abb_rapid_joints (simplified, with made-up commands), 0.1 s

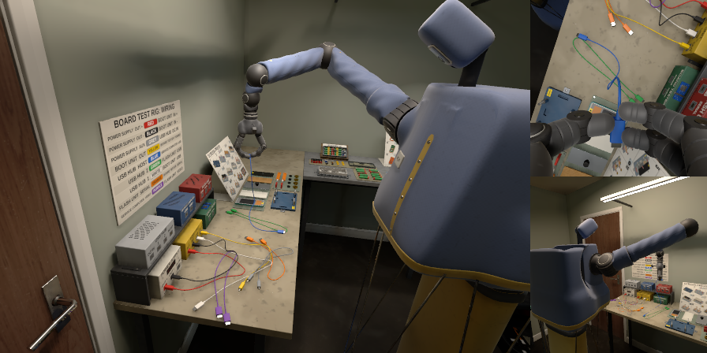R joints 136 56 -136 116 -75 19 127, 655 -432 330, 0 0 -100, 96 26 0, 5, tips 0 -16 160, 15 9 161, -15 14 161. Torso joints 797. Base. Camera 531 771 739, 4 -92 -38, -100 -6 5
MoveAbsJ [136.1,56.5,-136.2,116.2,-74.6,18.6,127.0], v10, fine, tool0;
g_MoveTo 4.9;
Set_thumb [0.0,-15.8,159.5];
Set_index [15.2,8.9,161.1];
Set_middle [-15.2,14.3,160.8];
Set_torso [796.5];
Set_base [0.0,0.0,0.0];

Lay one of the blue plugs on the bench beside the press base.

MoveAbsJ [135.3,58.4,-136.2,116.4,-75.0,17.1,134.2], v150, fine, tool0;
g_MoveTo 0.0;
Set_thumb [0.0,2.2,147.4];
Set_index [15.2,-5.9,151.9];
Set_middle [-15.2,-1.6,151.8];
Set_base [0.1,0.1,0.0];
